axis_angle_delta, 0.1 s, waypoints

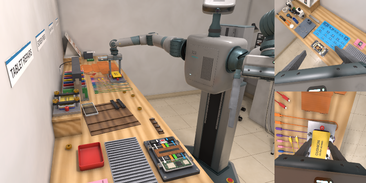R 191 -891 804, 0 0 -100, -95 31 0, 74. L 576 538 1104, 41 25 -88, 52 -85 0, 128. Base. Camera 1042 697 1361, -53 -76 -39, -82 57 1

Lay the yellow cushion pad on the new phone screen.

right position: 0.1 -0.3 -0.6; gripper: 6.8
left position: 0.0 0.0 0.0
base: 0.0 0.0 0.0
